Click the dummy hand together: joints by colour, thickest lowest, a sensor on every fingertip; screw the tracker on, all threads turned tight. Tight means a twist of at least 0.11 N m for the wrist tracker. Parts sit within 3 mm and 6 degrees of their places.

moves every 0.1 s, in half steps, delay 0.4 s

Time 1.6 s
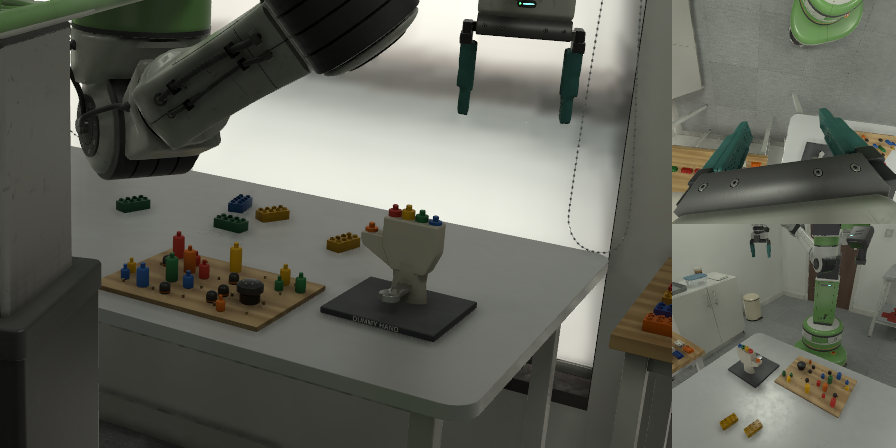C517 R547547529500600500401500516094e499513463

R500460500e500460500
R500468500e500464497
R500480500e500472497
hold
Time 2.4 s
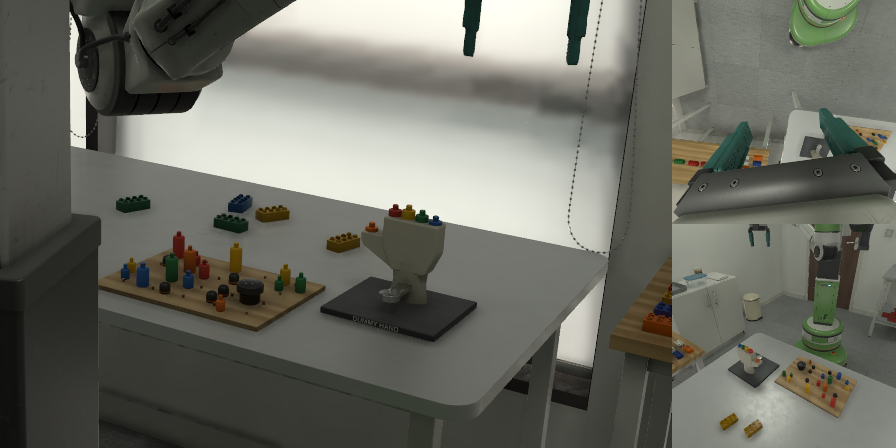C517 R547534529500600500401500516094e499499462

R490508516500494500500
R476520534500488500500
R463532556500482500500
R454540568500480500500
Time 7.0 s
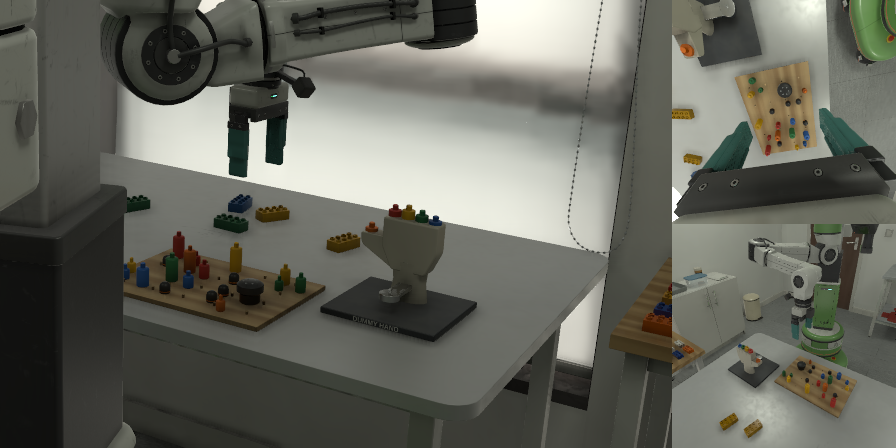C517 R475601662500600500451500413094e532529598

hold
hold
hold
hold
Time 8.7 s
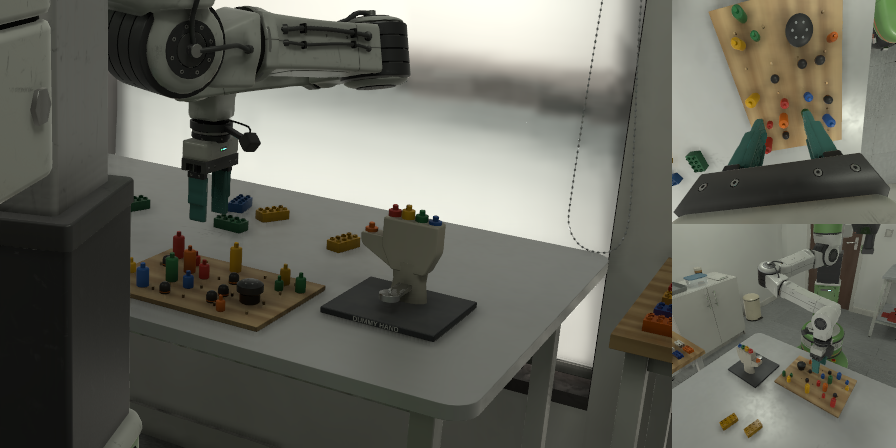C517 R452632685500600499451499413043e512550628

hold
hold
hold
hold
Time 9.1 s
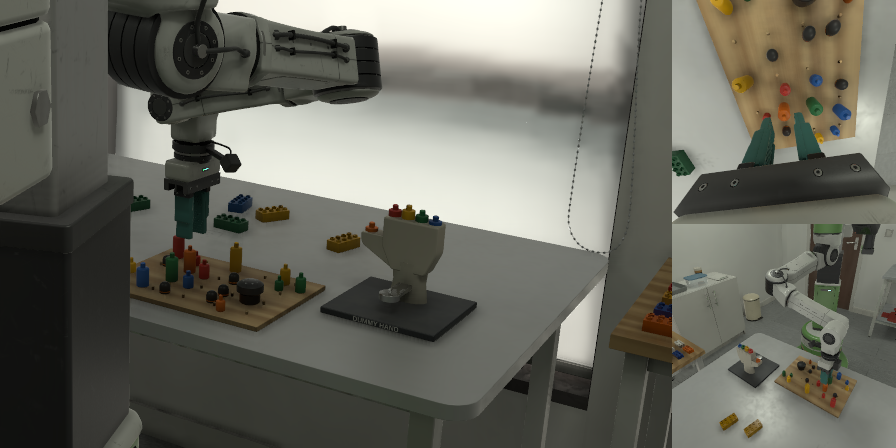C517 R447640689500600500451500413030e505555632

hold
R502498499
hold
R500498500
hold
R500498500
hold
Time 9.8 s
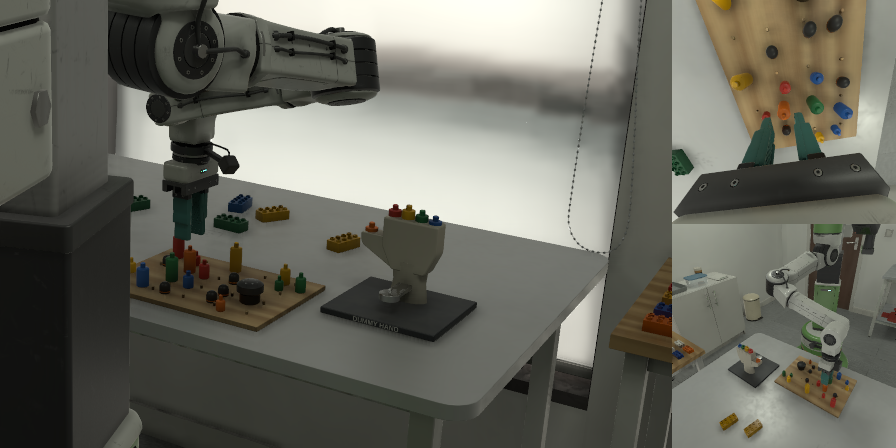C517 R447640689500600500451500413030e505555632

R502508499
R502524499
R502538499
R499540498
R499536498
R502526499
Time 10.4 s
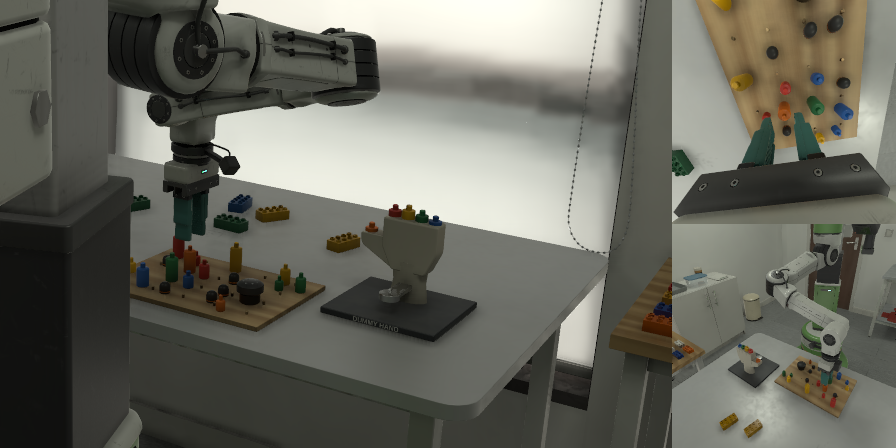C517 R447642689500600500451500413030e505557632

R502516499
R500506500
hold
hold
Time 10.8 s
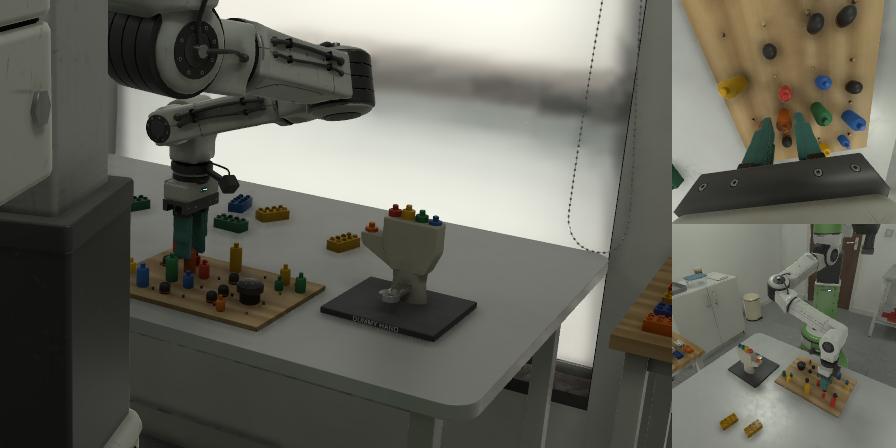C517 R447649689500600500451500413030e504562632

R500500500500500500470
hold
hold
hold
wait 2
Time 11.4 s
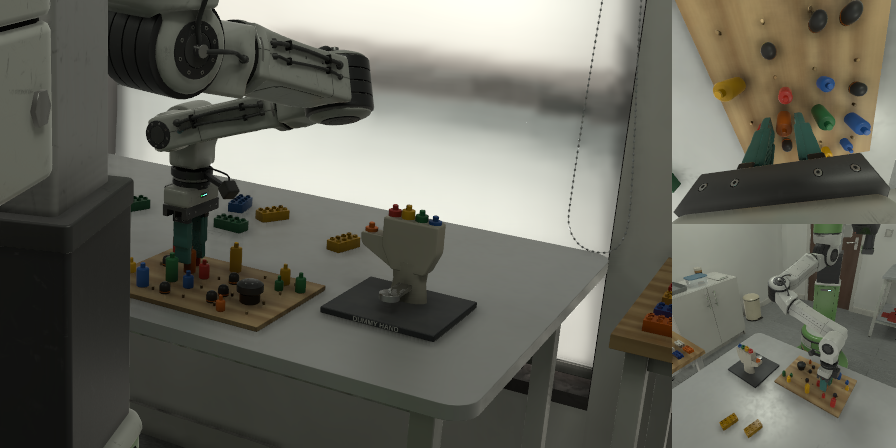C517 R447650689500600500451500413030e504562632

hold
hold
R502478499e506484501
R504456499e513468500
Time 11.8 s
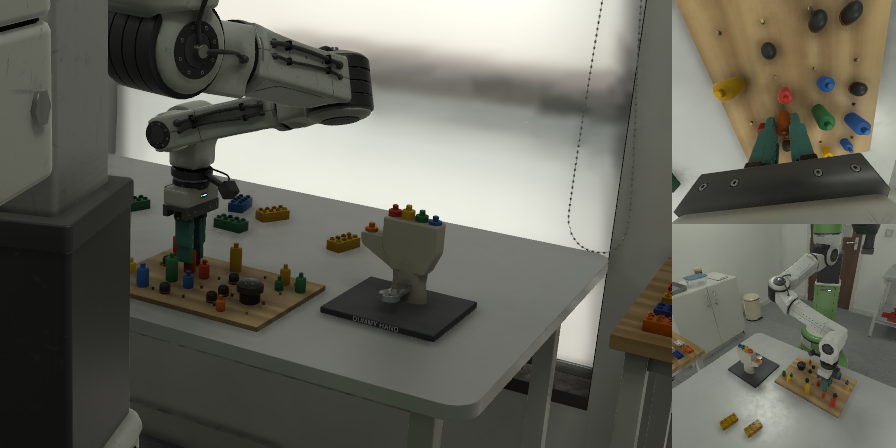C517 R447650689500600500451500413019e504562632

R519436498500498500500e525456493
R536426494500496500500e536452484
R558420492500494500500e547448472
R572424488e552450463
R581432486498496501500e551454459
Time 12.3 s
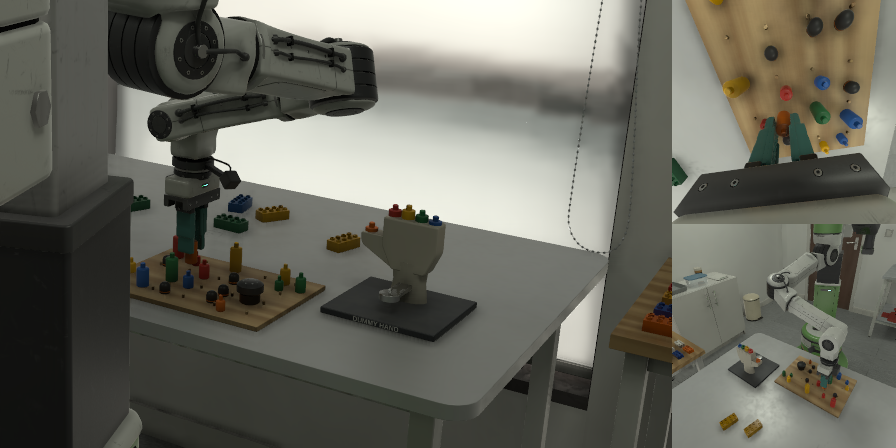C517 R449643689500600500452500412019e506557631

R587438487498494501500e549456455
R590440487500494500500e548454451
R590440487500496500500
R591444486500496500500
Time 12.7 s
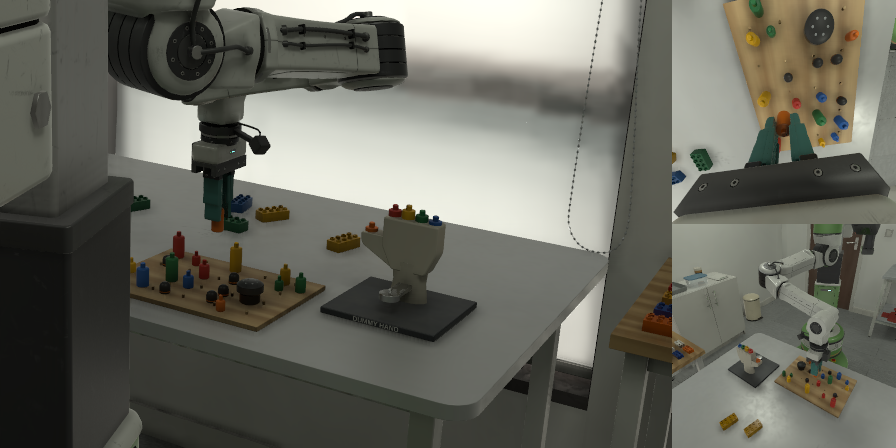C517 R463627687500600500455500411019e517546624

R594448486500494500500
R598458485e534470447
R601468485499496498500e528472452
R603484484499494498500e525484454
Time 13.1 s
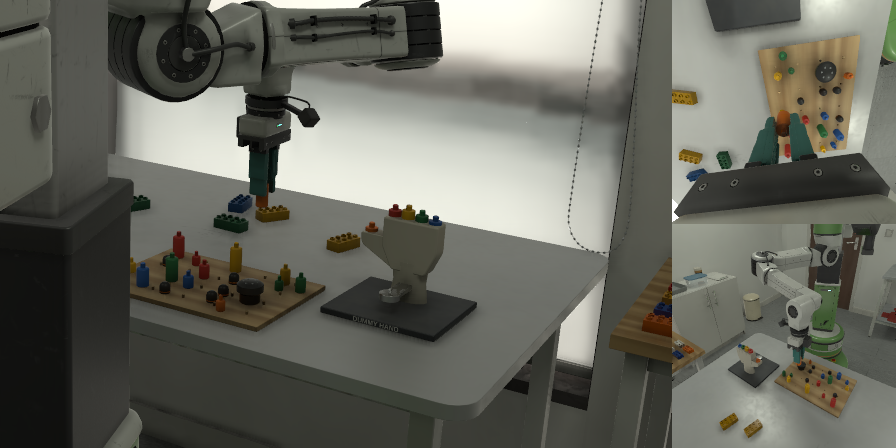C517 R481615684499600500458500409019e527538613

R600496484
R590502487500496500500
R575506488
R558506492500498500500
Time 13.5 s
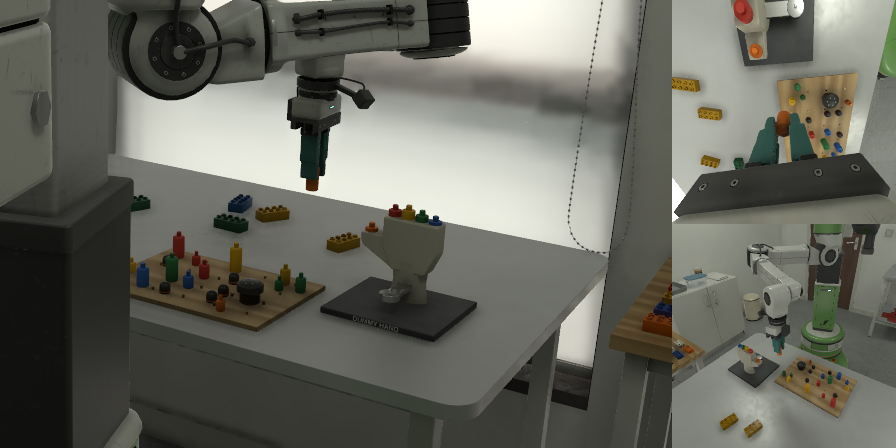C517 R502608681500600500462500408019e533533602

R541504493e506498488
R520500497502498499500
R507498499
R500500500
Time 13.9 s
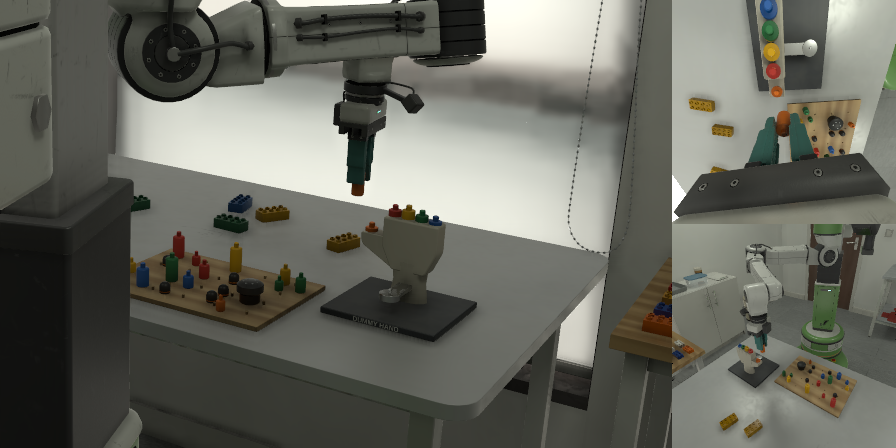C517 R519609678499600500464500407019e536535596

hold
hold
hold
hold
hold
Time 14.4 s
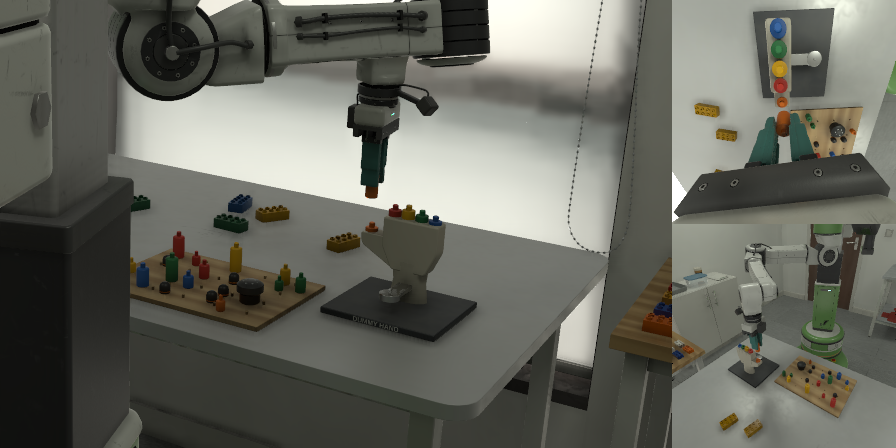C517 R521609678500600500465500407019e537534595

hold
R503514500
R506528501497502500500
R506532501
R504522502
R504512502
hold
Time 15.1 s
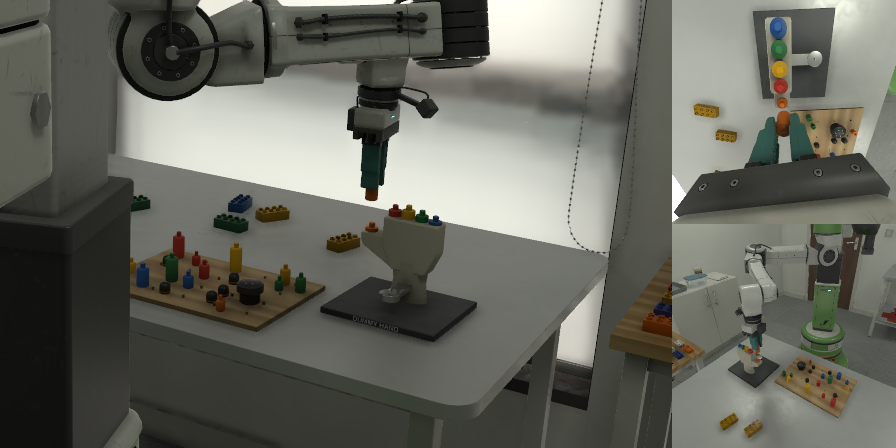C517 R522612678500600500464500407019e537536595

hold
hold
R499514498503502500500
R500526497
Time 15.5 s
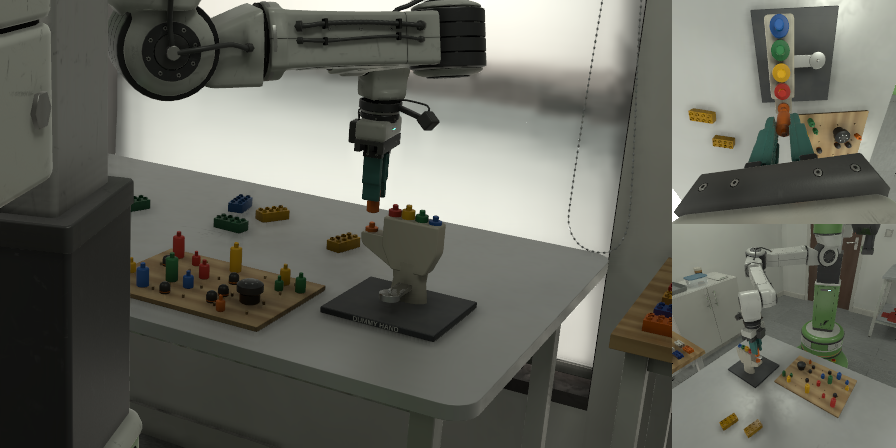C517 R523615679500600499464499407019e536538596

R500526497
R502514499500502500500
R500508500500514500500
R500506500500530500500e503498503
R500510500500538500500
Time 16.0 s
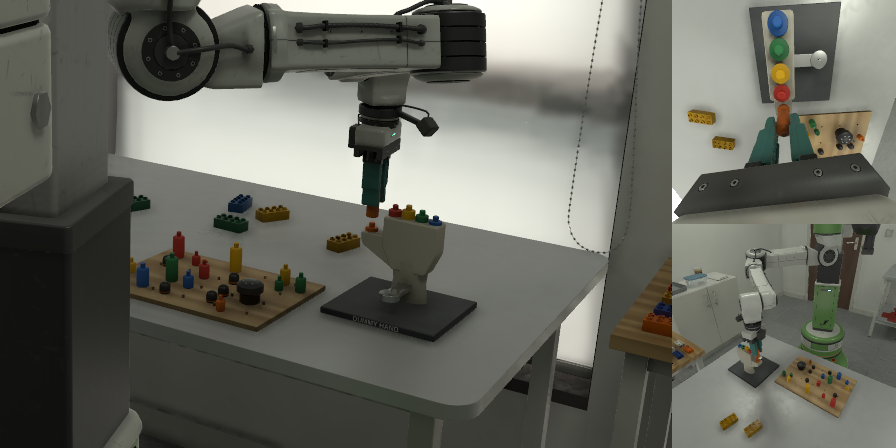C517 R523619678500600500463500407019e537541595

R500510500500536500500
R500510500500524500500
hold
hold
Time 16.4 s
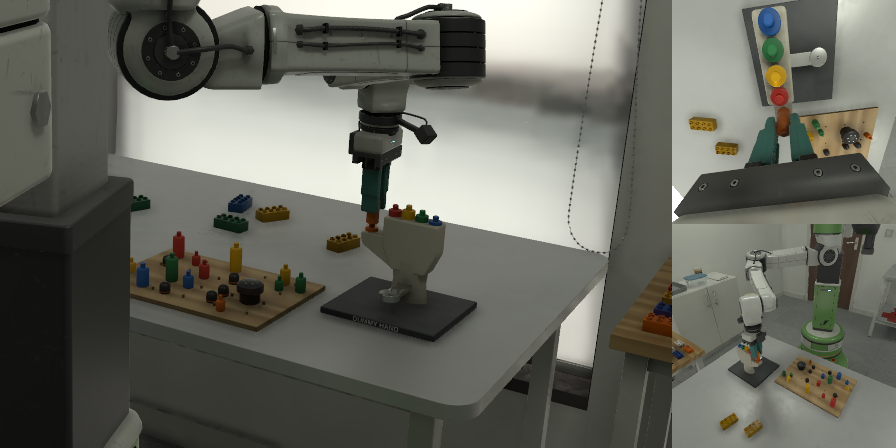C517 R523620678500600501450501413019e537541596

hold
hold
hold
R499514498
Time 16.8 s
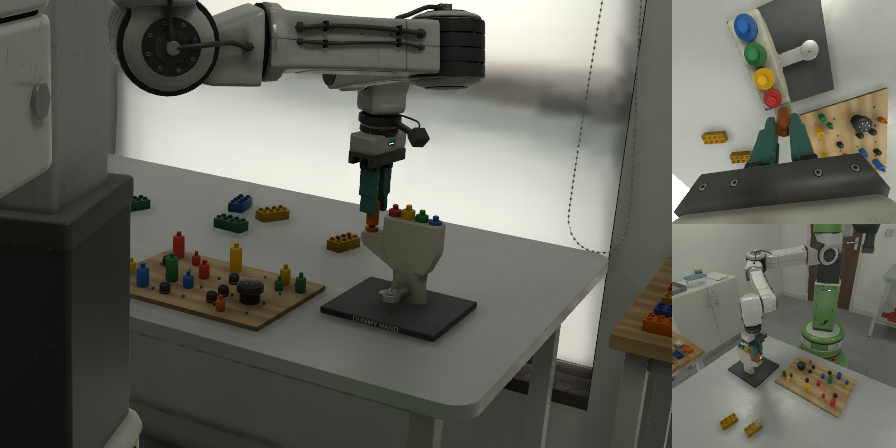C517 R523621678500600501439501421019e537542596

R499522498
R500530500
R500534500
R499532498
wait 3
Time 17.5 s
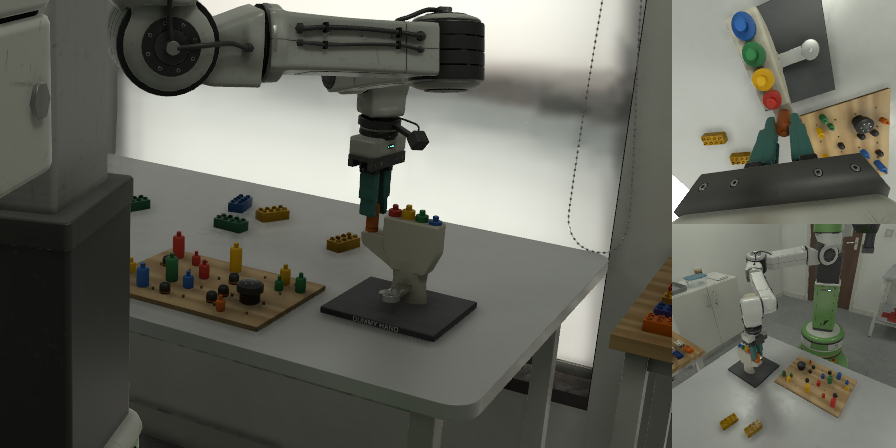C517 R523622679500600500439500421020e536543596

R499512498
R499498498
R499494498
hold
hold
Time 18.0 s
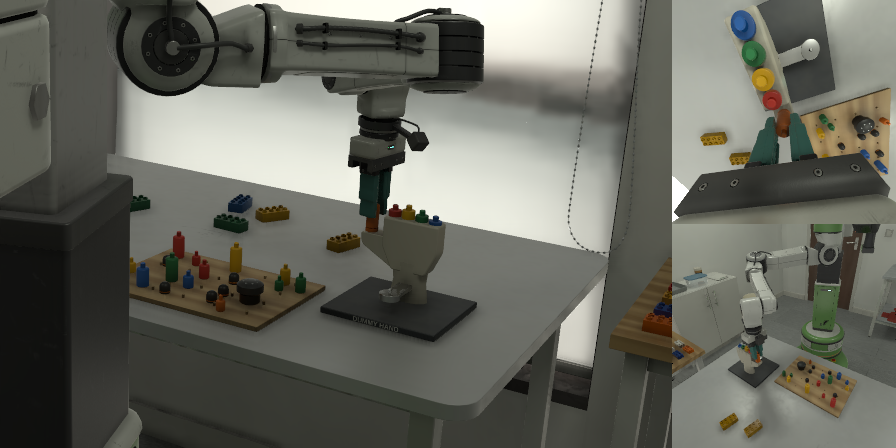C517 R523622679500600501439501421020e536543596

R499494498500500500510
hold
hold
hold
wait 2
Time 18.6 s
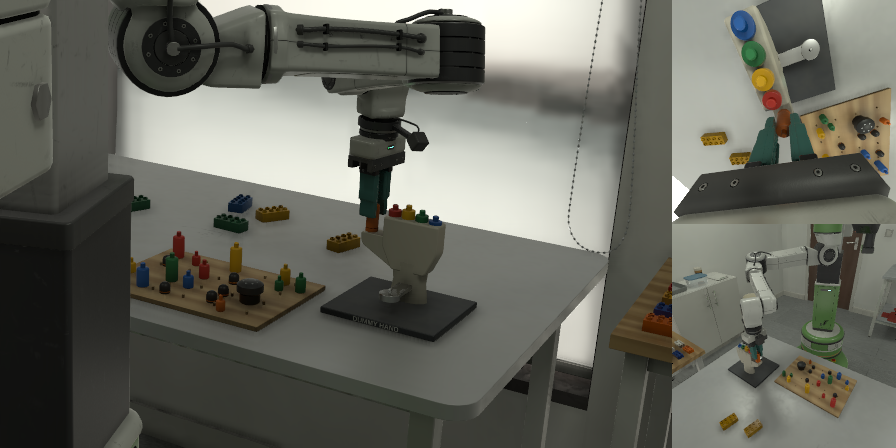C517 R523622679500600501439501421019e537543595

R500488500
R500466500
R487448506e499466506
R460442514500498500500
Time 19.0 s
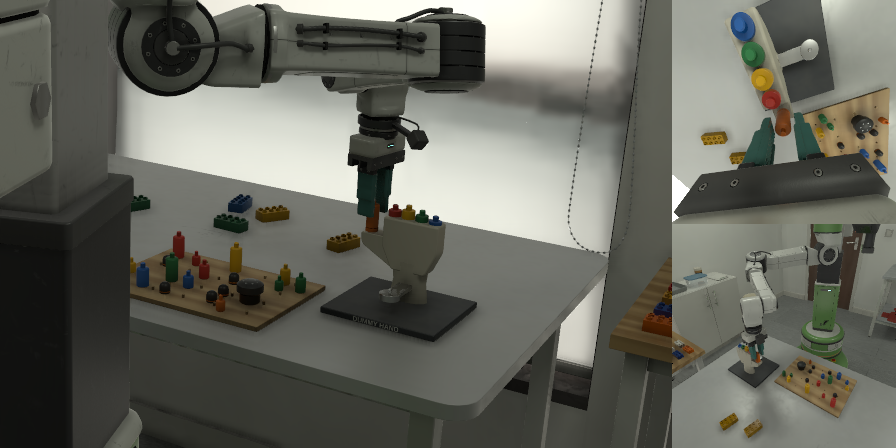C517 R523622678500600501439501421029e537543595

R428456525500496500500
R407486531500494500500e475492551
R395514536498494501500e466508563
R396530537498496501500e463518566
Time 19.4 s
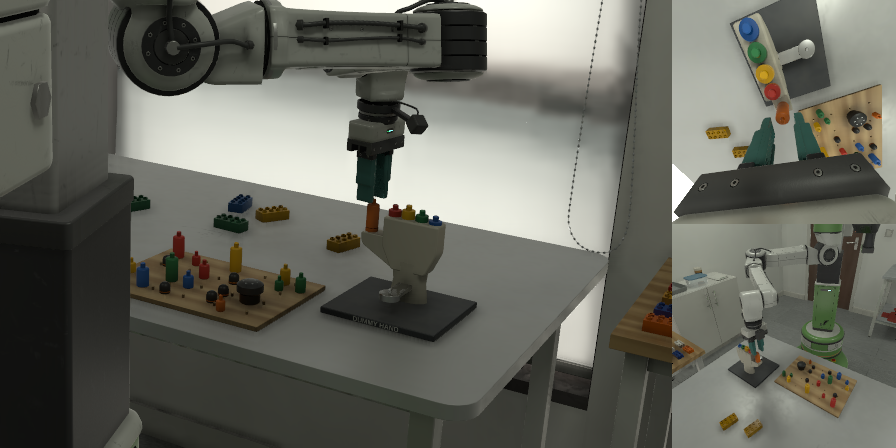C517 R519613680500600501439501421029e536537596

R398540536500496500500
R398544536500494500500
R398546536500494500500e449532561
R400546535e445528560
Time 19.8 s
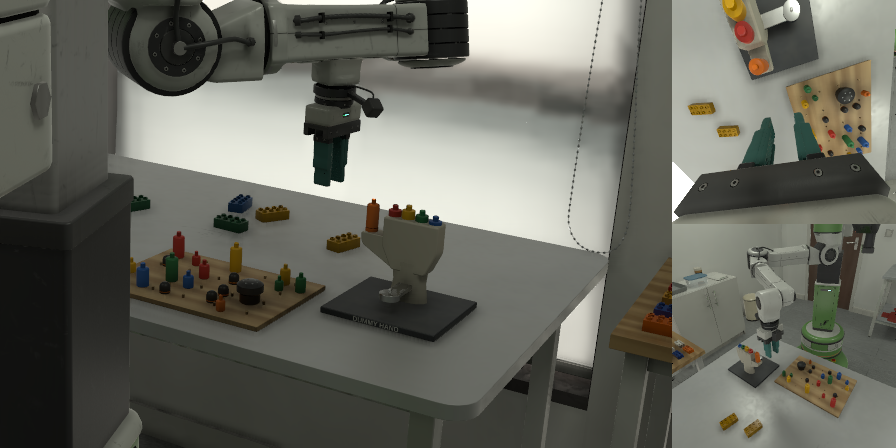C517 R499613687500600500442500418029e530538608

R400546535502496499500e440532559
R400546535500494500500e434532558
R400544535500494500500e430532554
R400544535e425532550
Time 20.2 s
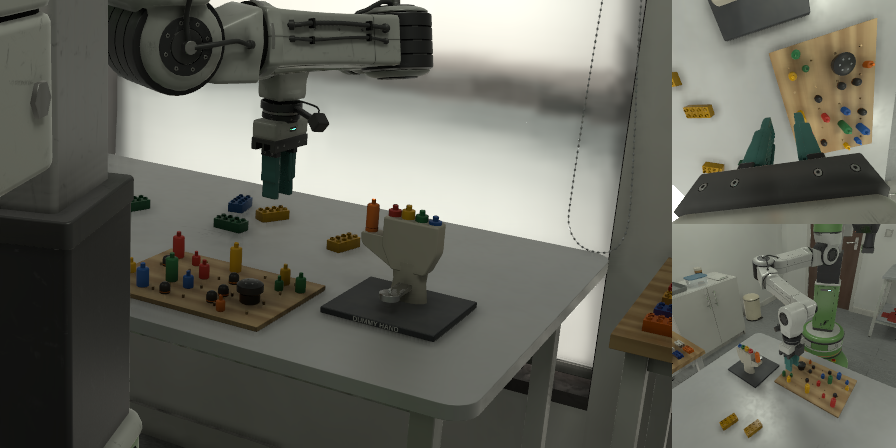C517 R478623694500600500445500417029e519544622

R405540532501496502500e425532545
R417536528501496502500e430528538
R434528523502496499500e440518530
R450520517
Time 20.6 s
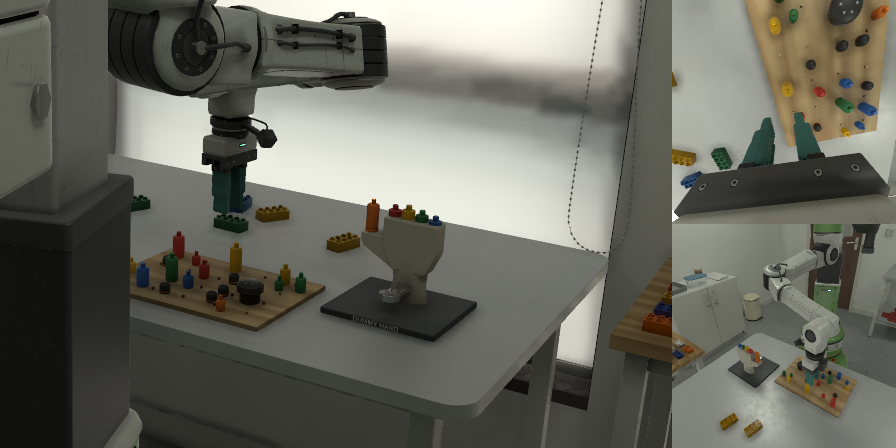C517 R456633702500600500448500415029e504552634

R470512511501498502500
R488504504
hold
R500498500
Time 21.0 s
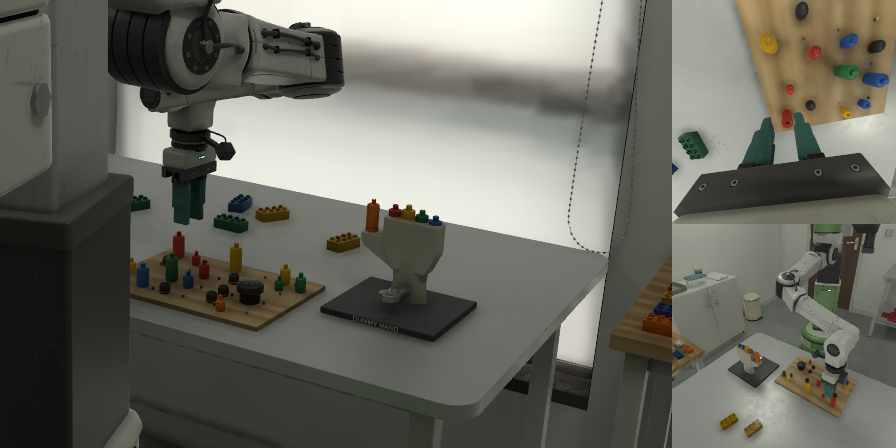C517 R442639707501600500450501413029e491556640

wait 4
R502498499
hold
hold
R500500500
hold
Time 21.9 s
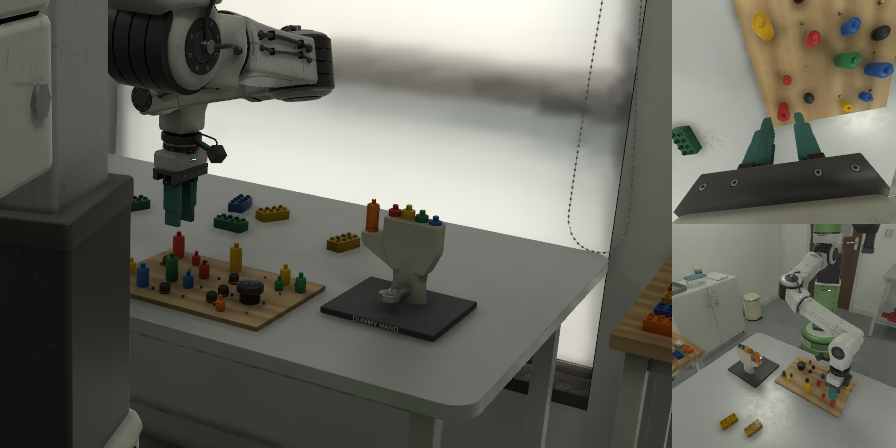C517 R440640707500600501451500413029e490557641

R500502500
R498516501499500498500
R497532503
R498540501
R500538500
R500530500
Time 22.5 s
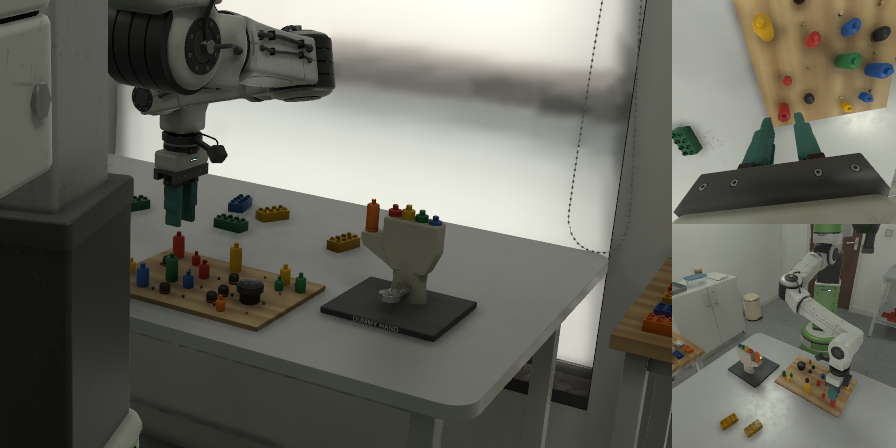C517 R440640708500600500451500413029e489557641

R500522500
R500512500
hold
hold
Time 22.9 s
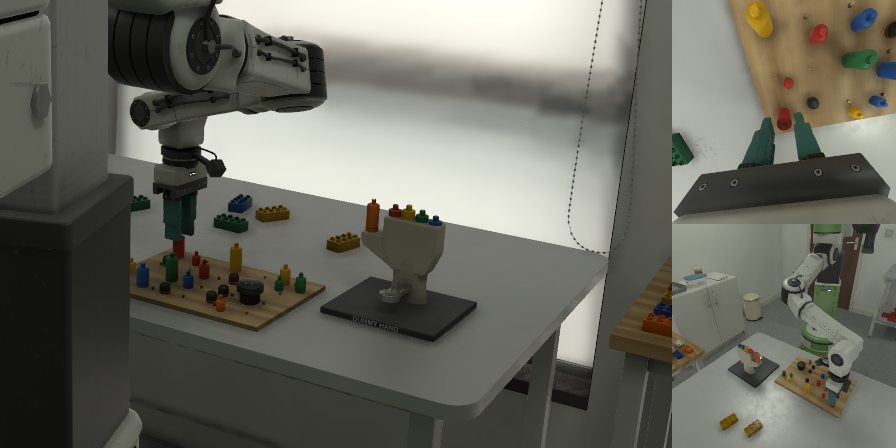C517 R440648708500600500451500413029e486562641

R502498499500500500471
hold
hold
hold
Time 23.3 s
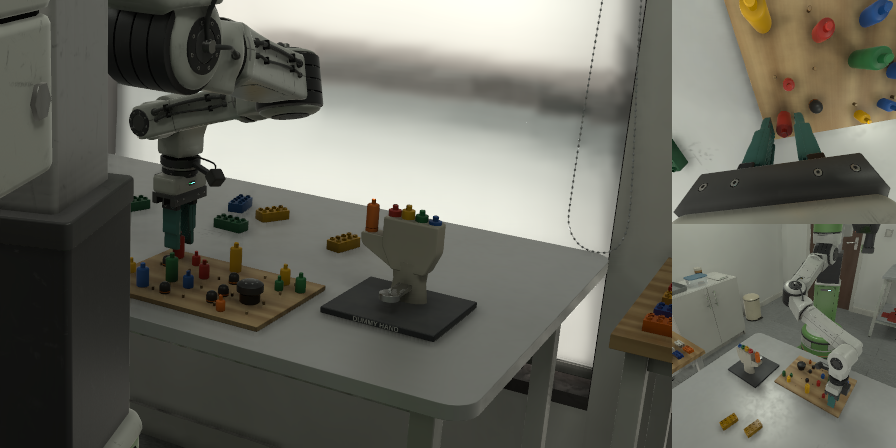C517 R440650708500600500451500413029e486563641

hold
hold
hold
hold
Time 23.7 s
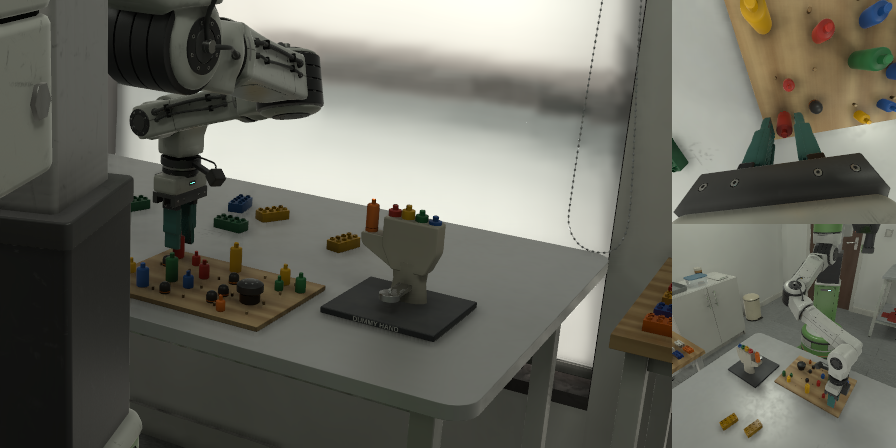C517 R440650708500600500451500413021e486563641

R503478497e510484500
R512456496e521466501
R537442488500498500500
R561440477
R580438469500496500500
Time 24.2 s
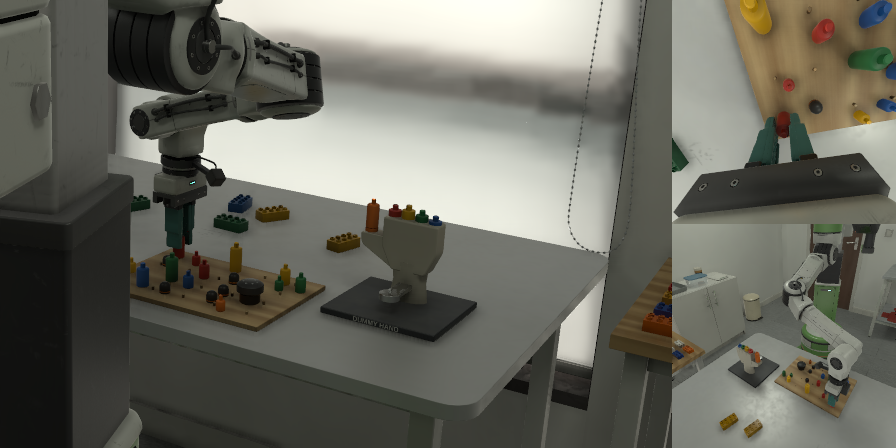C517 R440649708500600500451500413019e487562641

R589440464e583458456
R592442464498496501500e578456453
R593442466498494501500e571460451
R593442466e567460446
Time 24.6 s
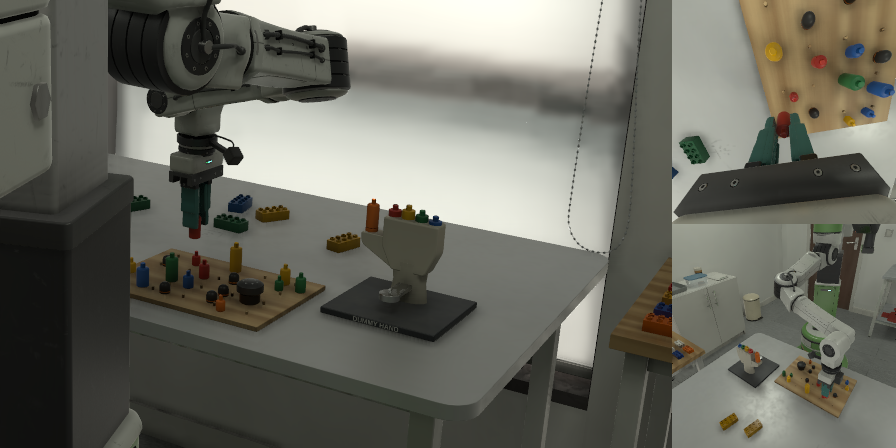C517 R452636704501600501452501412019e500554636

R593442466499496498500e563458441
R592442464499496498500e558462441
R592442464500496500500e553462442
R595442465500496500500e548460438
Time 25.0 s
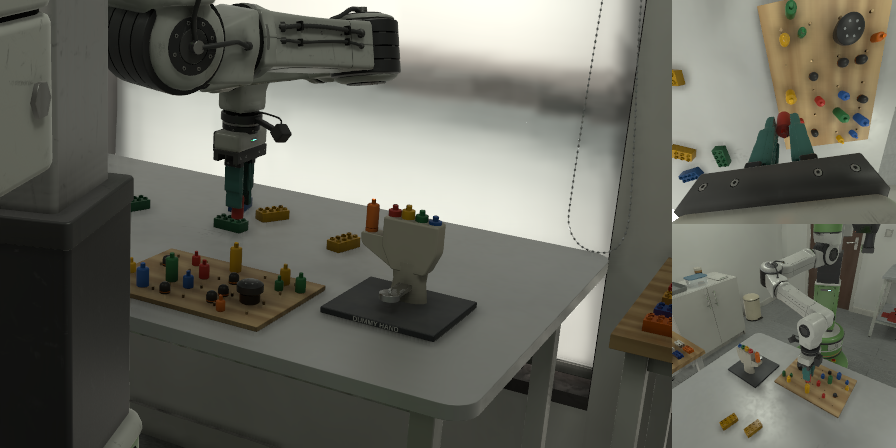C517 R471624696500600500455500411019e515545625

R595444465500496500500e542460441
R598454462497496500500
R602466461497496500500
R604478463500496500500
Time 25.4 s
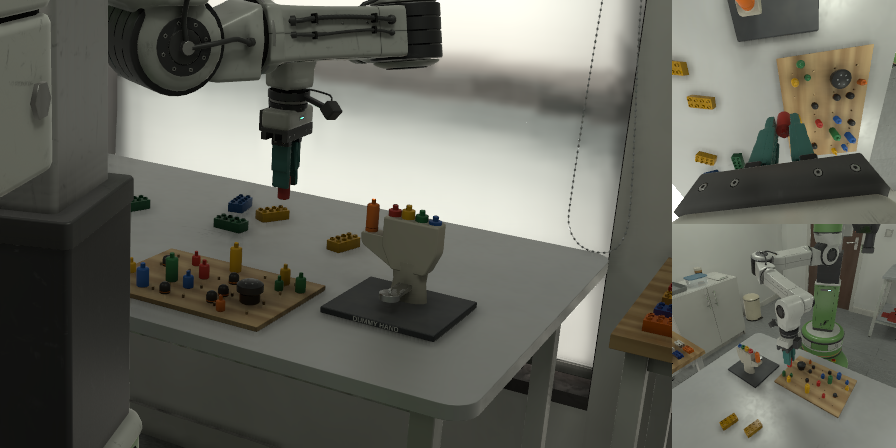C517 R491612689500600501458501409019e527537612

R602490461500496500500e528490442
R593500466500496500500
R580504472500496500500
R559508478
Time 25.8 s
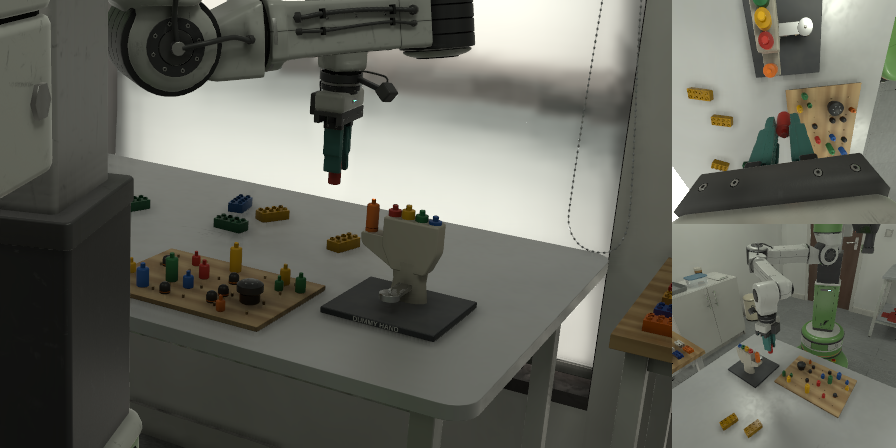C517 R512605681500600500461500408019e535533599

R543506483500498497500
R522502490
R507500497
hold
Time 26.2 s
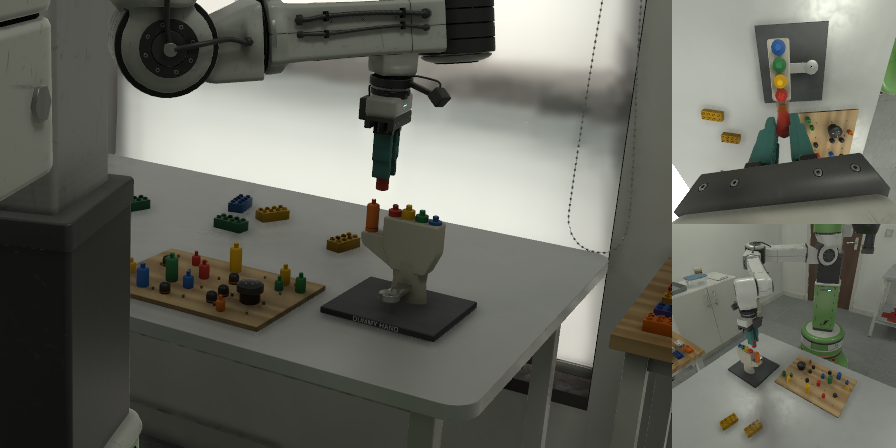C517 R529605675500600500463500407019e539533590

hold
hold
R499514498500500503500
R499528498e500510503
R499528498
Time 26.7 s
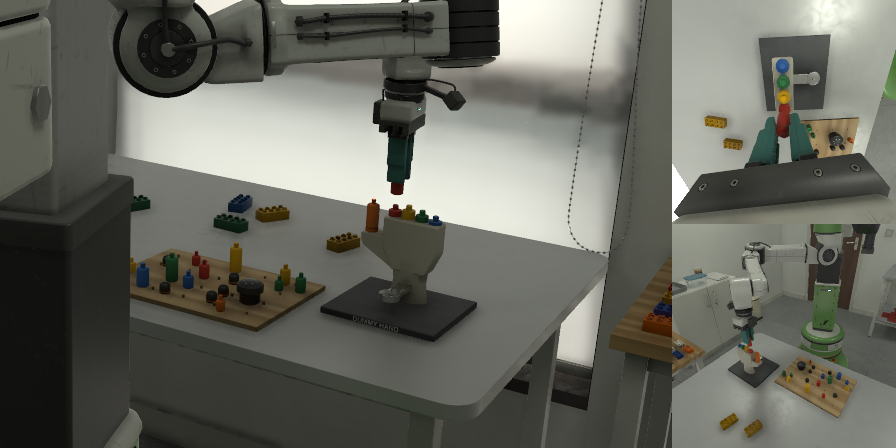C517 R532606674501600500463500407019e539534589

R498518501500502500500
R500512500500516500500
R500512500500530500500
R499518498501538502500
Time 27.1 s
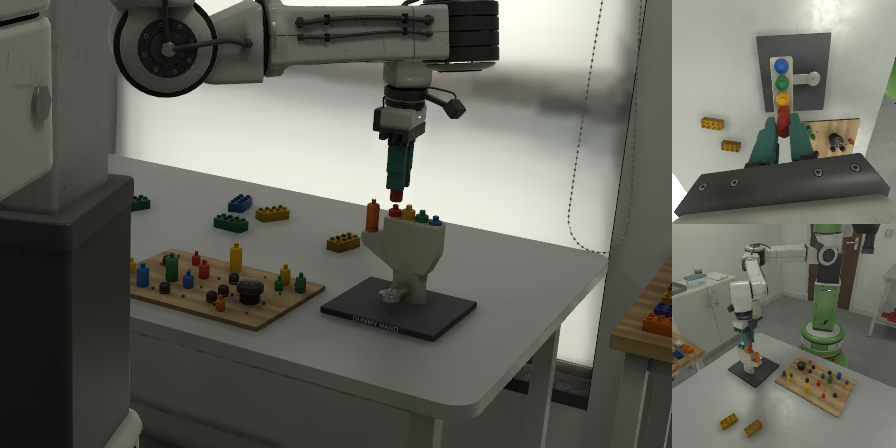C517 R532610674500600500463500407019e539535589

R499524498501536502500
R498534501501524502500
R498542501500510500500
R497534500
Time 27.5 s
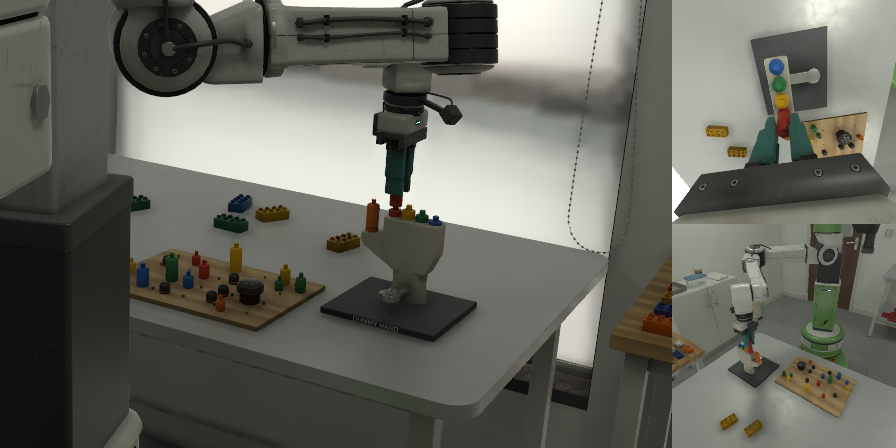C517 R532611673500600500448500415019e539536589

hold
hold
hold
R498512501e500500503
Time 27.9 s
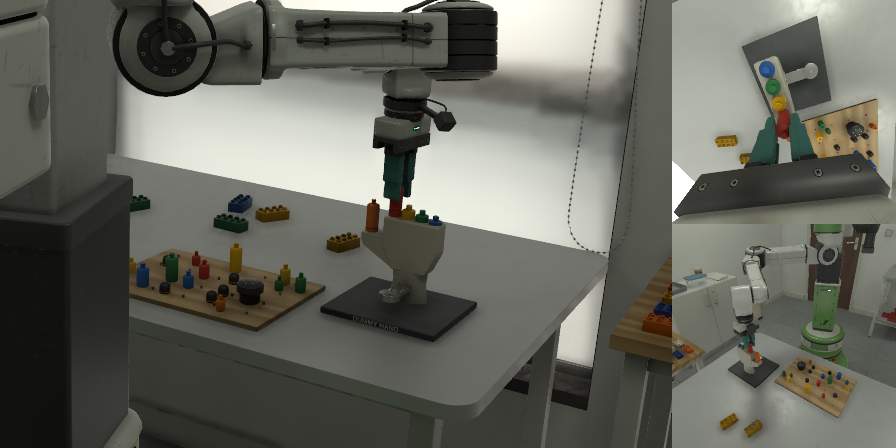C517 R532613673500600500439500421020e539538589

R498498501
R498494501
hold
hold
R498494501500500500511
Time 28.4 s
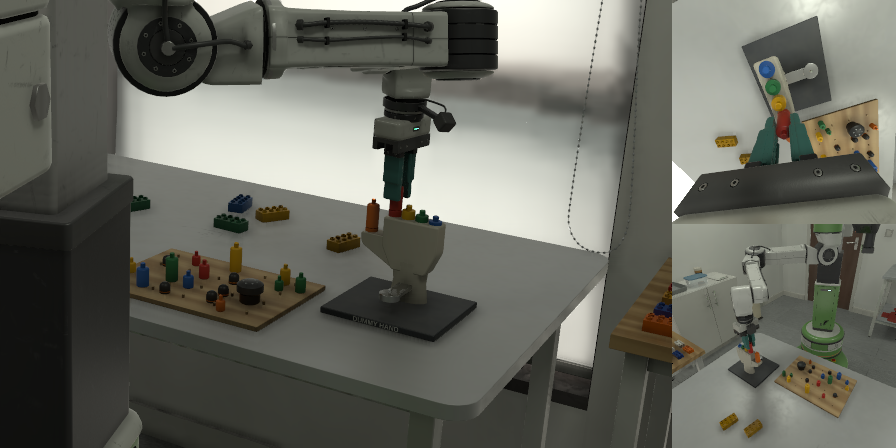C517 R532613673500600500439500421019e539537589

hold
hold
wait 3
R500490497
R500472497
